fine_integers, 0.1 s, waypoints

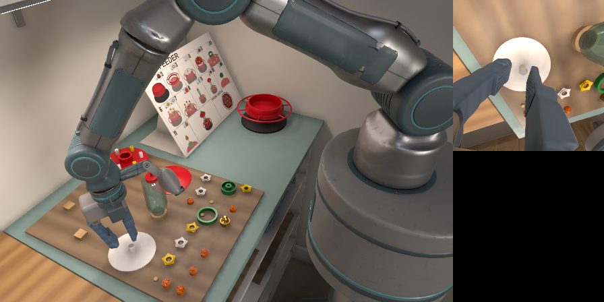R 515 310 61, -6 -9 -99, -56 -82 11, 27. Base. Camera 64 645 694, 39 -69 -61, -88 -48 -1
51548,30964,6120,28971,-8962,-485,2733,0,0,0

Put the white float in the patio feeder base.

50860,31171,5875,28963,-8960,-489,2733,11,0,0
